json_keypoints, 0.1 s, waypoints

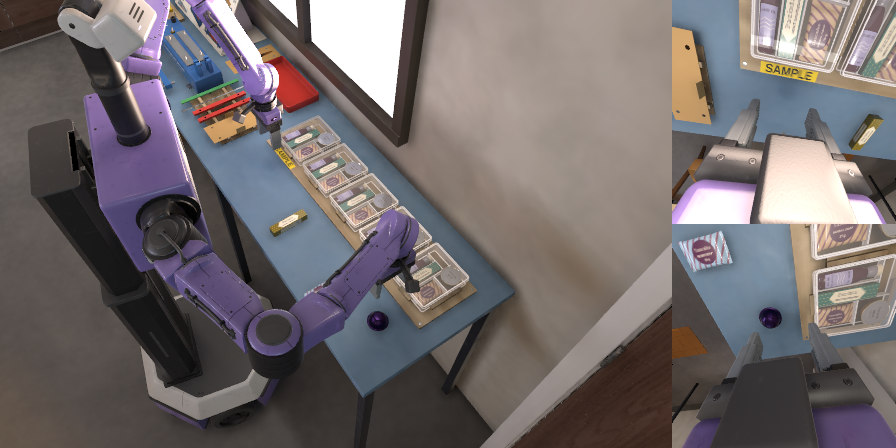R 483 -357 128, 0 0 -100, 98 21 0, 67. L 368 219 109, 1 0 -100, 22 -98 0, 66. Base. Camera 164 -866 1186, 20 55 -81, 93 -36 -1
{"right": {"points": [483.2, -357.0, 247.7, 440.9, -366.5, 127.6, 526.0, -347.9, 127.8]}, "left": {"points": [367.7, 218.7, 229.0, 377.7, 176.5, 109.1, 359.0, 260.8, 109.0]}, "base": [0.0, 0.0, 0.000]}

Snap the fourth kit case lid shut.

{"done": true}
